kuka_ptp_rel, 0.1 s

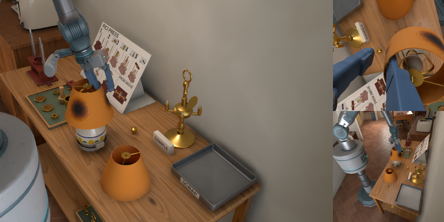R joints -23 47 110 -47 25 30, 546 136 258, 19 -25 -95, -57 76 -32, 30. Torso joints 414. Base. Camera -142 -660 948, 65 47 -59, 62 -78 7

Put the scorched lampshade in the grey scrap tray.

GRIP(0.3)
